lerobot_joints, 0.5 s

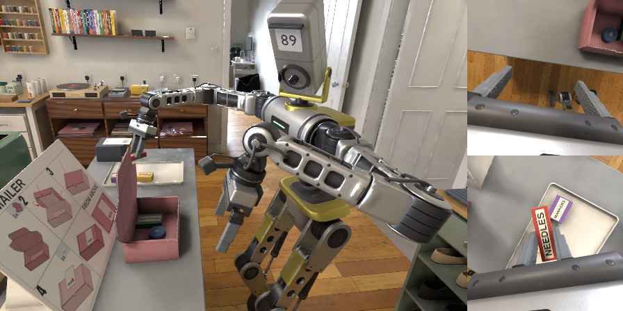R joints 89 59 -87 89 89 -68 0, 553 -302 114, 36 20 -91, 49 -87 1, 27. L joints 87 79 -67 121 90 -89 27, 406 318 188, 33 -9 -94, -26 -96 0, 110. Torso joints 400. Base. Camera 569 800 574, -33 -86 -40, -94 34 4
{"right_j1.pos": 89.4, "right_j2.pos": 59.5, "right_j3.pos": -87.1, "right_j4.pos": 89.2, "right_j5.pos": 89.1, "right_j6.pos": -68.2, "right_j7.pos": 0.1, "right_grip.pos": 24, "left_j1.pos": 86.6, "left_j2.pos": 79.1, "left_j3.pos": -67.1, "left_j4.pos": 121.2, "left_j5.pos": 90.4, "left_j6.pos": -89.4, "left_j7.pos": 26.9, "left_grip.pos": 100, "t1.pos": 400.3, "forward.pos": 0.0, "left.pos": 0.0, "turn_left.pos": 0.0}

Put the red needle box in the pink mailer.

{"right_j1.pos": 91.4, "right_j2.pos": 52.0, "right_j3.pos": -88.9, "right_j4.pos": 108.2, "right_j5.pos": 75.6, "right_j6.pos": -73.4, "right_j7.pos": 41.2, "right_grip.pos": 16, "left_j1.pos": 86.7, "left_j2.pos": 79.0, "left_j3.pos": -67.1, "left_j4.pos": 121.2, "left_j5.pos": 90.5, "left_j6.pos": -89.5, "left_j7.pos": 26.8, "left_grip.pos": 100, "t1.pos": 399.3, "forward.pos": 0.0, "left.pos": 0.0, "turn_left.pos": 0.0}
